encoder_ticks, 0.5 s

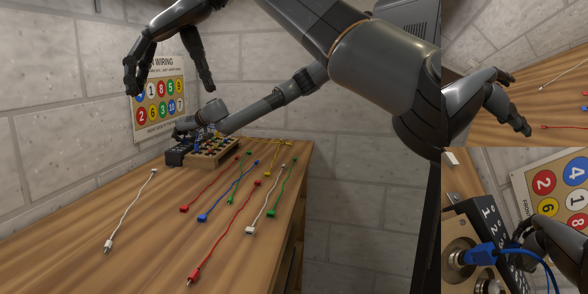R joints 20 61 -42 82 -5 -53 59, 629 -526 926, 11 -60 -80, 95 -18 26, 0, tips 14 34 107, 25 56 111, 6 45 63, -14 43 57. L joints 48 46 -28 119 43 -102 53, 587 153 1189, 0 0 -100, -100 0 0, 96, tips 17 13 122, 29 -106 123, 6 -107 125, -18 -107 121. Torso joints 743. Base. Camera 531 670 1226, -3 -96 -27, -100 4 -2
2271,2743,1571,2981,1986,1439,2724,0,14,34,107,25,56,111,6,45,63,-14,43,57,2591,2568,1735,3401,2534,887,2646,96,17,13,122,29,-106,123,6,-107,125,-18,-107,121,743,0,0,2048

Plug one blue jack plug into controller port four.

2273,2742,1571,2975,1986,1442,2724,9,18,28,108,26,65,108,6,44,78,-13,41,67,2593,2566,1732,3398,2533,887,2646,96,17,13,122,29,-106,123,6,-107,125,-18,-107,121,743,0,0,2048
